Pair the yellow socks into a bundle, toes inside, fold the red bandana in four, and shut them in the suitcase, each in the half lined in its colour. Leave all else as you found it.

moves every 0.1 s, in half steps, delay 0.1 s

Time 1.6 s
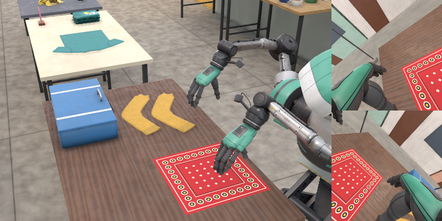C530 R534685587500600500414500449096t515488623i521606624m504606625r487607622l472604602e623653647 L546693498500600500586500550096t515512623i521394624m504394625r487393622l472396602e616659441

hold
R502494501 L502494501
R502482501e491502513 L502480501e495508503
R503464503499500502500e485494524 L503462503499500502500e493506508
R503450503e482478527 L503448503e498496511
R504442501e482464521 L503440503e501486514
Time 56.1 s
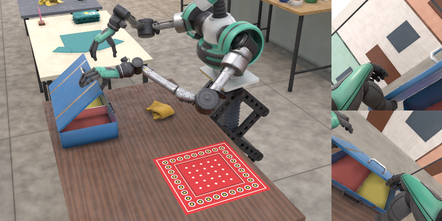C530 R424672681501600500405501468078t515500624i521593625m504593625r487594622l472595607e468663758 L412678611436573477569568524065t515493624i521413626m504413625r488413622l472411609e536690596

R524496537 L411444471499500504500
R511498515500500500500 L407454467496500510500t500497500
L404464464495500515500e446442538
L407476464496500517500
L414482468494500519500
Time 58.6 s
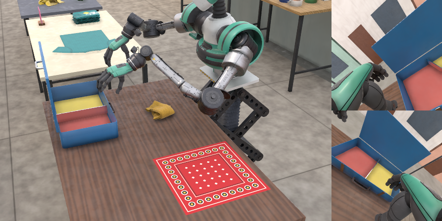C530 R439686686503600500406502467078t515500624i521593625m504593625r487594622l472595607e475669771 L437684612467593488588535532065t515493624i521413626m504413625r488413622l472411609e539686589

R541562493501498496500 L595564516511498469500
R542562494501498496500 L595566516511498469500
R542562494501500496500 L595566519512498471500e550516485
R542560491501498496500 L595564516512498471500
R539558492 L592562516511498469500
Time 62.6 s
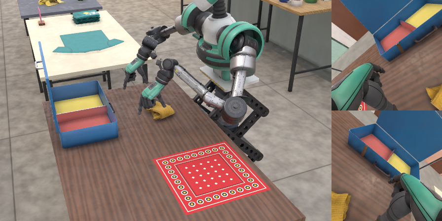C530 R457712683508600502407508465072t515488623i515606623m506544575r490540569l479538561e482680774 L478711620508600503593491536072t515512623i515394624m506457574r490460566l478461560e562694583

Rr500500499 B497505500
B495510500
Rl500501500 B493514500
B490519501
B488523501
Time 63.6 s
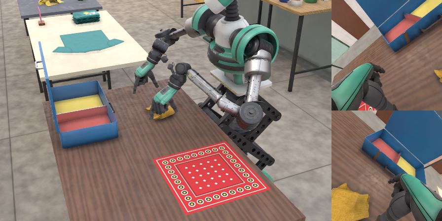C530 R473712668508600502407508465072t515488623i515606623m506544575r490540567l478539560e499680758 L494711606508600503593491536072t515512623i515394624m506457574r490460566l478461560e580694568

B477545501
B476548501
B474550501
B473551501
B473553501
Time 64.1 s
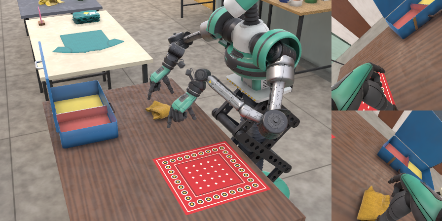C530 R493712650508600502407508465072t515488623i515606623m506544575r490540567l478539560e519680740 L514711588508600503593491536072t515512623i515394624m506457574r490460566l478461560e601694550

B473554501
B472555501
B471555501
B471555502
B472554501
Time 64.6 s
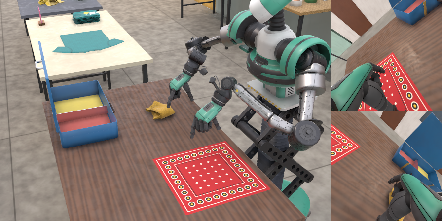C530 R513712632508600502407508464072t515488623i515606623m506544575r490540567l478539560e537680724 L535712569508600503593491537072t515512623i515394624m506457574r490460566l478461560e620694534

B473553501
B473552501
B474551502
B475549501
B476547501
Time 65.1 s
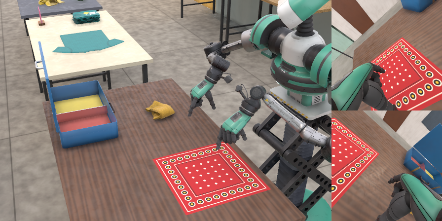C530 R536712612508600502407508464072t515488623i515606623m506544575r490540567l478539560e559680704 L558711550508600503592491537072t515512623i515394624m506457574r490460566l478461560e643694514

B477544501
B479540501
B481537501
B483533501
B485530501
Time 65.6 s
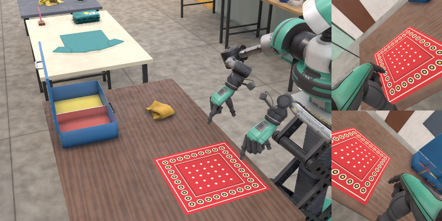C530 R555712596508600502407508464072t515488623i515606623m506544575r490540567l478539560e577680688 L577711534508600503592491537072t515512623i515394624m506457574r490460566l478461560e661694499

B487526500
B489522500
B491517500
B493512500
B496508500
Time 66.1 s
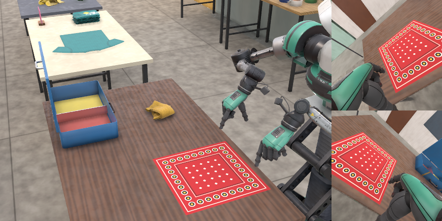C530 R566712586508600502407508463072t515488623i515606623m506544575r490540567l478539560e589680678 L588711524508600503592491538072t515512623i515394624m506457574r490460566l478461560e673694489

hold
hold
hold
hold
hold
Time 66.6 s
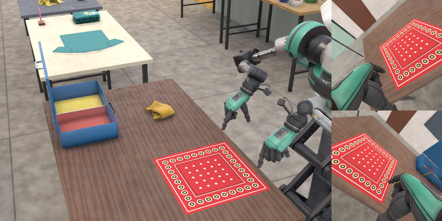C530 R566712585508600502407508463072t515488623i515606623m506544575r490540567l478539560e589680677 L589711523508600503592491538072t515512623i515394624m506457574r490460566l478461560e674694488

hold
hold
hold
hold
hold
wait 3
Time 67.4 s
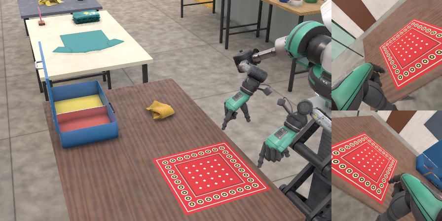C530 R567712585508600502407508463072t515488623i515606623m506544575r490540567l478539560e589680677 L589711523508600503592491538072t515512623i515394624m506457574r490460566l478461560e674694488

Rt500501500i500498501 Li500503501
R500506500t500506501i499488502 L499506502t500494502i500510502
R500514503t500509502 L499514502t500489501
R500522506t500509501i500492501 L499522504t500489501i500507501
R499528507t500507500i500498500 L498528506500502500500t500496500i500504500
R499532504t500504500 L496530507t500499500i500501500
R499532504502502501500i500497500 L496532507t500493501i500507501m500500499r500500499l500500499
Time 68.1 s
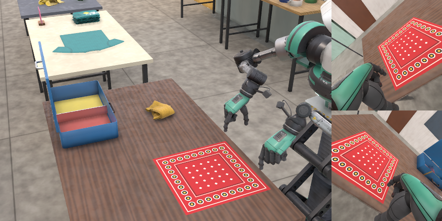C530 R567716586508600502407508463056t515498625i515594626m506544575r490540567l478539560e591681678 L589715524508600503592491537055t515501625i515405626m506457574r490460566l478461560e675696489

R500532506t500501500i500499500 L498532506502502501500t500498500i500501500m500499500r501500500l501500500
R500532506 L498532506t500495500i500505500m500500499r500500499l501500499
R500534506501500498500i500501500 L498532506t500489500i500512500m500500497r500500497l501500498
R498534506 L498536506t500499500i500501500m500501500r499500500l500501500
R499544504 L497544503t500505499i500494499m500500501r500500501l500500501
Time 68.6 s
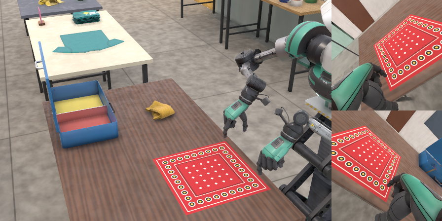C530 R566725587508600503407509464053t515500624i515593626m506544575r490540567l478539560e593683680 L588724525508600503593491536041t515492625i515416626m506457572r490460564l479461558e677698490

R500552503 L499552502t500508499
R502550501 L500550503500502500500
R500542500 L499540502
R500528500 L500528500
R500518500 L500518500
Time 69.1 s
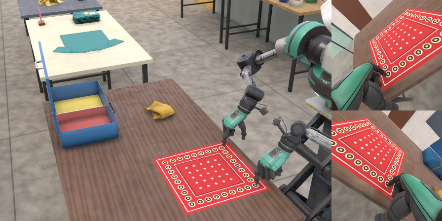C530 R566736588508600503407509464053t515500624i515593626m506544575r490540567l478539560e596686681 L587735526508600503593491535053t515499624i515407625m506457574r490460566l479461560e680700492

R500510500 L500510500
hold
Ri501501500
R499508502
hold
R503508503 L504506501i500499501
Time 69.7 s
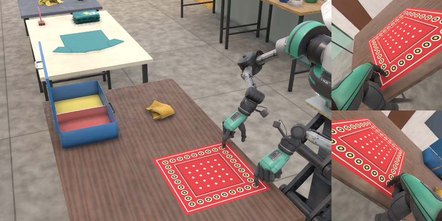C530 R566737588507600502407507464053t515500624i514592625m506544575r490540567l478539560e596687681 L587736526507600503593493535053t515499624i515407625m506457574r490460566l479461560e681700492

R509506505i501502500 L510506504
R522506508 L522506508501498496500
R535504515 L536506513
R545504518i501497501 L545504518i501504500
R550502519502500494500i501495501 L551502520i501506501
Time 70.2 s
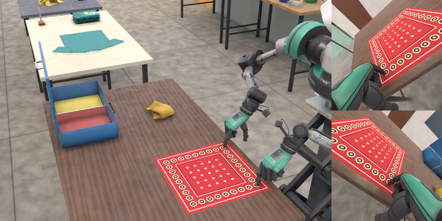C530 R570737589507600503407507464055t515500624i515598625m506544575r490540567l478539560e597686683 L591736527507600503593492536055t515499624i514402625m506457574r490460566l479461560e683700492

R542502515i501494501 L545502518501498496500i501506501
R532502512i501493501 L534502513i500506501
R520504507 L519504509
Ri500494501 L510504504501500496500
Li501504500
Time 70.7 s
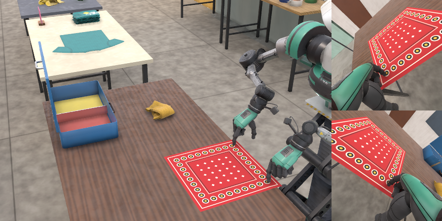C530 R579737592508600503407509464054t515500624i516595625m506544575r490540567l478539560e600686686 L600736531508600503593492536053t515499624i515406626m506457574r490460566l479461560e689700491

hold
Li501504500
Ri500495500
hold
R500504503501500498500t500504500i500495500 L502502501500500500500t500495500i500507500
R500502503498500509500t500505500i500493500 L502502501496500507500t500494500
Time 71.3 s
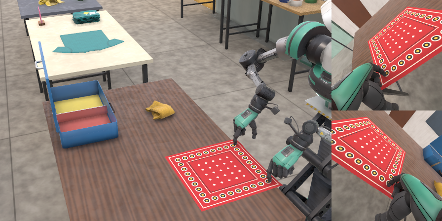C530 R579737592508600503407509464052t515501624i515592625m506544575r490540567l478539560e600686686 L600736531508600503593491536052t515499624i515407625m506457574r490460566l479461560e689700491

R502500501494500519500t500505500 L502500501491500519500t500494500i500507500
R502502501491500529500t500505500i500494500 L500500500489500528500t500494500i500507500
R501504498487500534500t500505500i500494500 L501504498487500534500t500495500i500506500
R500508500484500537500t500505500i500494500 L501510498487500536500t500495500i500506500
R498510499486500538500t500504500i500495500 L498512499486500538500t500495500i500505500
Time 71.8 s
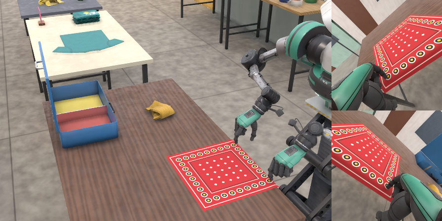C530 R578737592488599496407487465040t515508624i515582625m506544575r490540567l478539560e604687690 L600737531488599495592513536038t515490624i515419625m506457574r490460566l479461560e698698490

R497512500486500538500t500504500i500495500 L497512500486500538500i500505500
R498514499486498538500t500504500i500495500 L497512497484498539500t500496500i500505500
R496512499484498539500t500504500i500495500 L497512497484498539500t500496500i500504500e529502512
R497510497484500539500t500504500i500495500 L497512497486500538500t500496500i500504500
R494510498486500538500t500504500i500496500 L494510498484500537500t500496500i500504500
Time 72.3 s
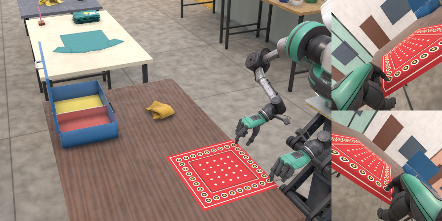C530 R577740592460590485416457467031t515514624i515575625m506544575r490540567l478539560e609690691 L598739530460590484584543533029t515485624i515426625m506457574r490460566l479461560e705699493

R494510498486500538500t500504500i500496500e511518491 L494510498484500537500t500496500i500504500
R494508498485498535500t500504500i500496500 L494508498484500537500t500496500i500504500
R494504498487498534500t500504500i500496500 L494506498487500534500t500496500i500504500
R495502496491500526500t500504500i500496500 L496504499491500526500t500496500i499504500
R497500497493500518500t500505500i500496500 L496500499493500518500t500496500i500504500
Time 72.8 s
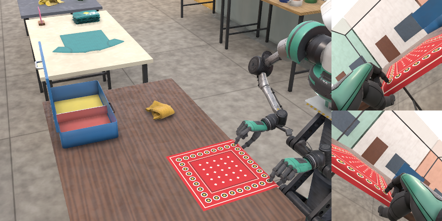C530 R574741591435572475433430474022t515519624i516570625m506544575r490540567l478539560e613694690 L596741529435571475567570526020t515479624i516431625m506457574r490460566l479461560e709701497

R496498499t500505500i500496500 L496496499t500496500i500504500
R496496499t500505500i500495500 L495494496t500496500i500504500
R496494499t500505500i500495500 L497494497t500496500i500504500
R496494499t500505500i500495500 L497496497t500496500i500504500
R497494497t500505500i500495500 L497494500t500496500i500504500
